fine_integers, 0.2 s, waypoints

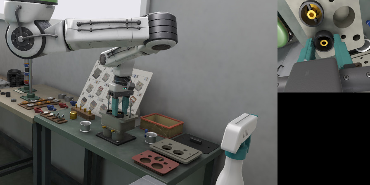R 727 6 932, 0 0 -100, 98 -20 0, 39. Base. Camera -104 -782 1306, 75 62 -24, 65 -75 8
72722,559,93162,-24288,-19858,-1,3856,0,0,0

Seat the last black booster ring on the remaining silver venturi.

72740,557,92626,-24294,-19862,-9,2878,-3,-1,1
